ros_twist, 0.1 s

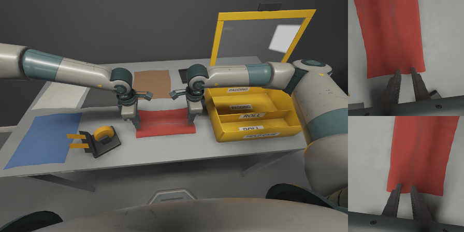R 494 -123 900, 0 0 -100, 100 0 0, 25. L 497 134 901, 0 0 -100, -100 0 0, 26. Base. Head -6 54. Camera 129 -7 1460, 58 -6 -82, -10 -100 0

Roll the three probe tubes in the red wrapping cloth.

right_twist: {linear: {x: 0.000, y: 0.001, z: -0.024}, angular: {x: 0.00, y: 0.00, z: 0.00}}
right_gripper: {position: 0.025}
left_twist: {linear: {x: 0.005, y: 0.000, z: -0.025}, angular: {x: 0.00, y: 0.00, z: 0.00}}
left_gripper: {position: 0.026}
cmd_vel: {linear: {x: 0.000, y: 0.000}, angular: {z: 0.00}}
head: {pan: 0.00, tilt: 0.00}
